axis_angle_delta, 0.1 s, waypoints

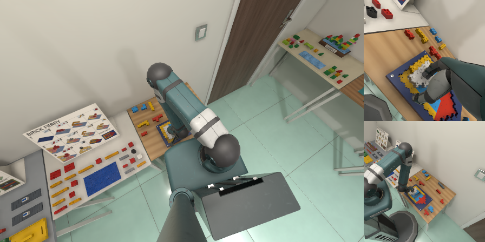R 318 132 58, -13 -7 -99, 90 42 -15, 56, tips 15 12 125, 21 82 125, 4 83 125. Base. Camera -1 157 994, 40 -11 -91, -27 -96 0

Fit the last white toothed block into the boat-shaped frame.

position: 0.0 0.0 -1.2; rotation: 0.65 -0.27 -0.71 0.9; gripper: 5.7; thumb: 0.0 -0.1 0.0; index: 0.0 0.0 0.0; middle: 0.0 0.1 0.1
base: 0.0 0.0 0.0
